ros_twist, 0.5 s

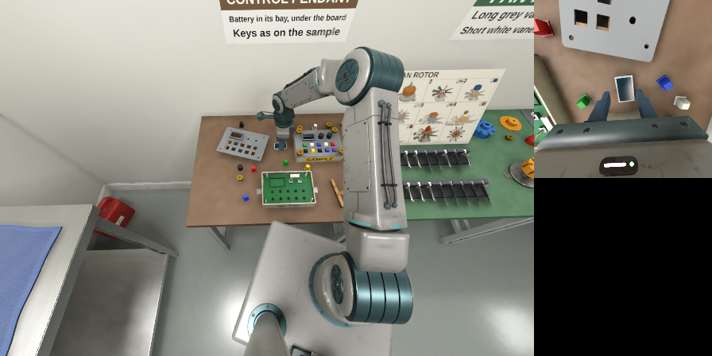R 545 307 44, 0 0 -100, 95 32 0, 44. Base. Camera -15 172 785, 45 16 -88, 33 -94 0

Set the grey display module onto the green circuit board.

twist: {linear: {x: 0.005, y: 0.002, z: -0.040}, angular: {x: 0.00, y: 0.00, z: 0.07}}
gripper: {position: 0.055}
cmd_vel: {linear: {x: 0.000, y: 0.000}, angular: {z: 0.000}}
